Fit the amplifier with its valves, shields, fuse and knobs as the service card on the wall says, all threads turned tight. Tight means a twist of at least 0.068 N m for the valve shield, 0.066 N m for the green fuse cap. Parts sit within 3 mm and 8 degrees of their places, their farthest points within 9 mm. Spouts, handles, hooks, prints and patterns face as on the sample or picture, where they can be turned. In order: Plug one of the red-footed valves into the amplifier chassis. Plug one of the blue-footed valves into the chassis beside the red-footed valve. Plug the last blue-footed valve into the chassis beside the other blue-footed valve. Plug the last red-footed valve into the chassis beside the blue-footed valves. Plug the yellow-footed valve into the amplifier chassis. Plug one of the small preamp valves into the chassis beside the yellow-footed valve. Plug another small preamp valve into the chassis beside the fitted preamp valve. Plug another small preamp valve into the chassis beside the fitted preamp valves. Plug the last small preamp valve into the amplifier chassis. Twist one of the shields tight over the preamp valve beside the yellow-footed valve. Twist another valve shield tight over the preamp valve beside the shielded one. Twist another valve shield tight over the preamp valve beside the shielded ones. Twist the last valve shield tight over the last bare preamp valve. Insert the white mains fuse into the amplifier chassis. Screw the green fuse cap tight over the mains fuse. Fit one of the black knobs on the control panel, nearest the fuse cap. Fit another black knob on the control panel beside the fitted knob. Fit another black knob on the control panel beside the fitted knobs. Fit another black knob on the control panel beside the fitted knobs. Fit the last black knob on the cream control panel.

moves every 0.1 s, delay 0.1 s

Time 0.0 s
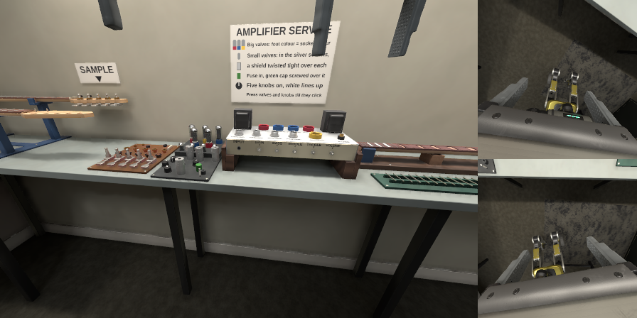C524 R546495325500600500599500510110e570475266 L455491305500600500599500511110e436471245 E494524

hold
R500498500 L500498500
R500494500e500494500 L500494500e500494500
R500489500e501487500 L500489500e500487499
R500483500e501482499 L500483500e499482499
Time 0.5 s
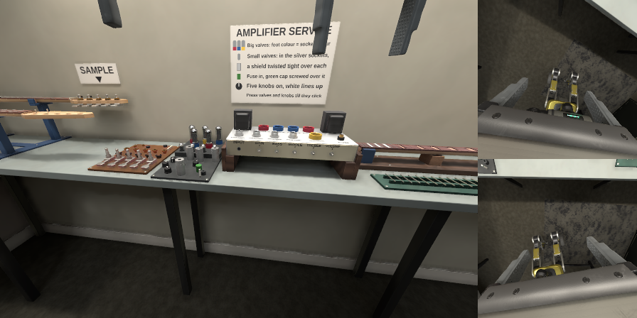C524 R546495325500600500599500510110e570475266 L455490305500600500599500511110e436471245 E494524

R500479500e499480500 L500479500e500480501
R500474500e495478500 L500474500e506478501
R500475500e495478500 L500475500e507478500
R500477500e494478499 L500477500e505478499
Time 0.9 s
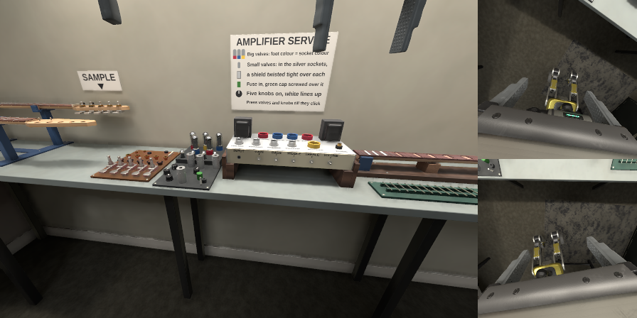C524 R546493325500600500599500510110e569475266 L455489305500600500599500511110e438470245 E494524

R500478500e497478499 L500478500e502479499
R500479500e500479500 L500479500e501478499
R500480500e500479500 L500479500e500479499
R500479500e500479500 L500479500e500479500
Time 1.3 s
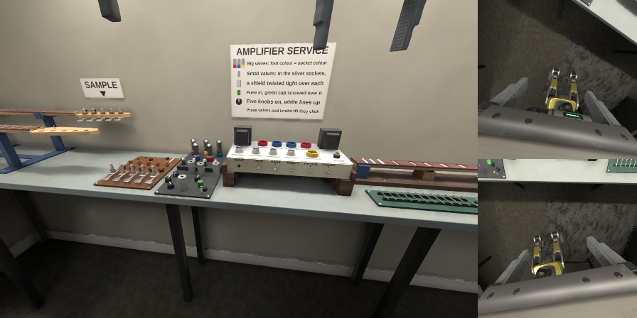C524 R546493325500600500599500510110e568474266 L455489305500600500599500510110e438470245 E494524

R500479500e500479500 L500479500e500479500
R500479500e500479500 L500479500e500479500
R500480500e501479500 L500479500e500479500
R500480500e503480501 L500480500e498479500
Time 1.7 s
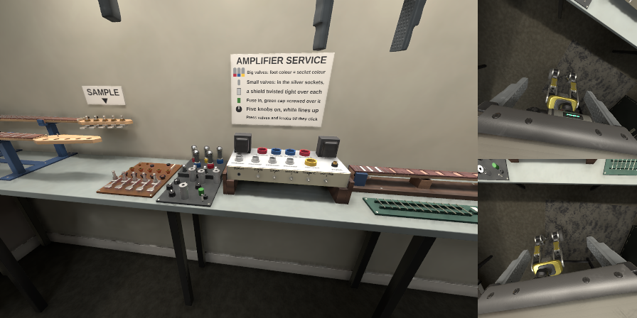C524 R546493325500600500599500510110e568474266 L455489305500600500599500511110e438470245 E494524

R500480500e502480501 L500480500e499479500
R500479500e499479500 L500479500e501479500
R500479500e499479500 L500479500e501479500
R500479500e500480500 L500479500e500479500
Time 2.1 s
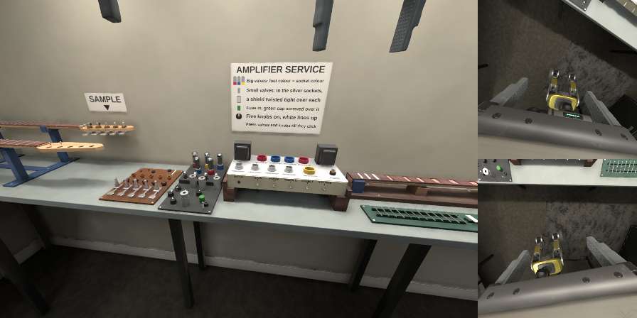C524 R546493325500600500599500510110e568475266 L455489305500600500599500510110e438470245 E494524

R500482500e505481501 L500482500e492481502
R500487500e508482500 L500487500e491482500
R500493500e505488499 L500493500e496488498
hold
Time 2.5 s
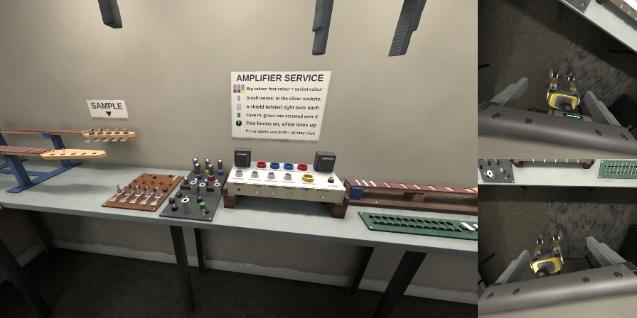C524 R546495325500600500599500510110e571475266 L455491305500600500599500511110e436471245 E494524

L500500500
hold
hold
L500499500
B501500502
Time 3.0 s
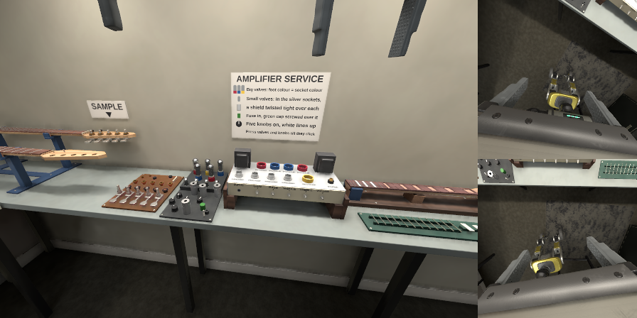C524 R546495325500600500599500510110e571475266 L455491305500600500599500511110e436471245 E494524

B503500510
R500500501 B507500522
R499500501 B512500534
R498500502 B516501545
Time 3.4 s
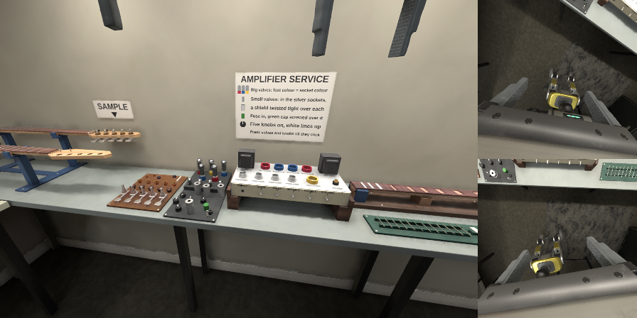C523 R546495325500600500599500510110e569475268 L455490305500600500599500511110e435471245 E494524

L499500501 B519501555
L498500500 B521501564
B523501570
R499500500 B524502574
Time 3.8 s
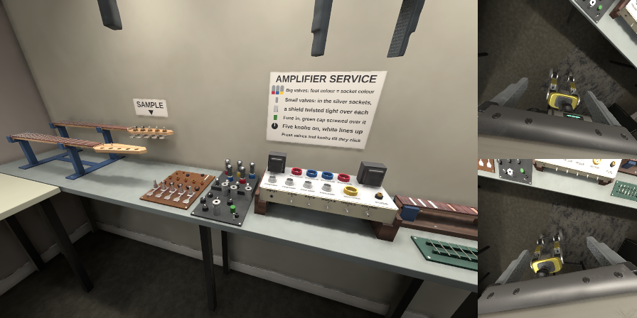C524 R545495325500600500599500510110e568475270 L455491305500600500599500511110e434471244 E494524

B525502576
B526502576
B525502574
B523502571
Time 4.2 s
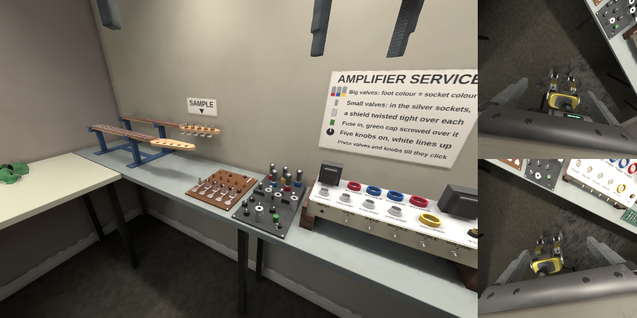C524 R545495325500600500599500510110e570475266 L455491305500600500599500511110e435471245 E494524

B521501565
B519501557
B516501548
B513500538
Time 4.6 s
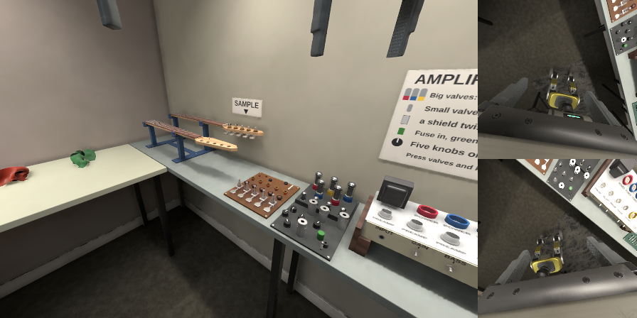C524 R545495325500600500599500510110e570475266 L455491305500600500599500511110e435471245 E494524

R501499499 B509500526
B505500514
R502500498 L502500499 B503500503
B509500498
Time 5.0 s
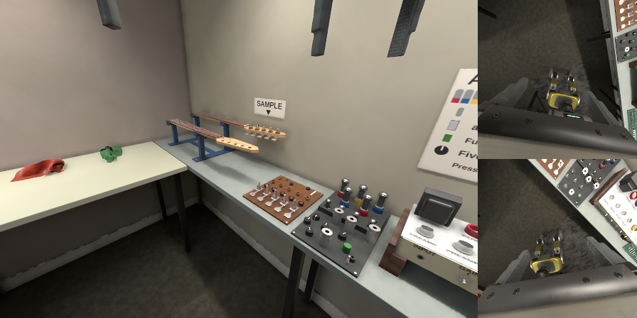C524 R546495325500600500599500510110e571475266 L455491305500600500599500511110e436471245 E494524

R501500500 B520500496
B532500495
B542500493
B550500492
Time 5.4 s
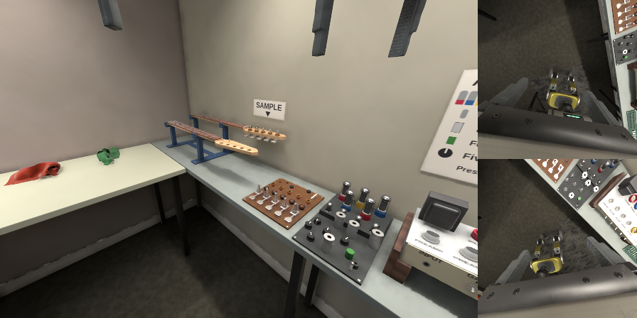C523 R546495325500600501599500510110e570475269 L455491305500600500599500511110e435471248 E494524

B557499491
L500500501 B562499491
B565499490
B566500489
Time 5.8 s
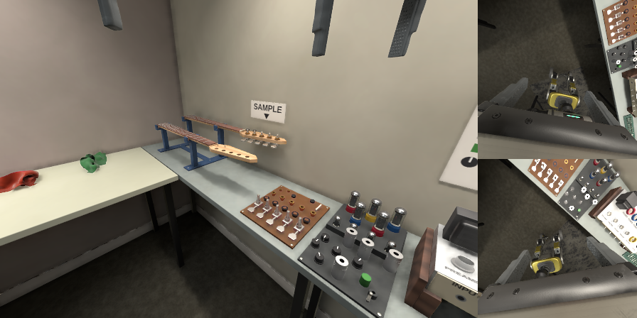C523 R546495325500600500599500510110e570475270 L455491305500600500599500511110e435471249 E494524

B566500489
B564499490
B560499490
B555499491
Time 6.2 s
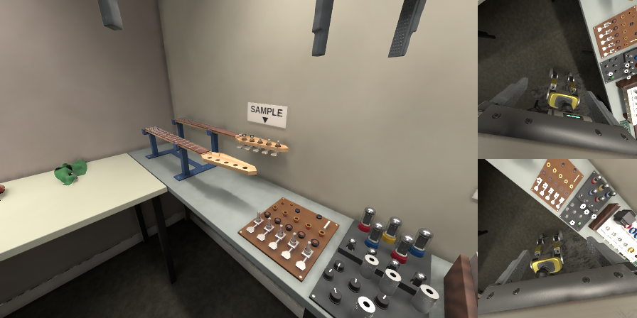C524 R546495325500600500599500510110e571475269 L455491305500600500599500511110e436471248 E494524

B548500492
B540500494
B530500495
B519500497
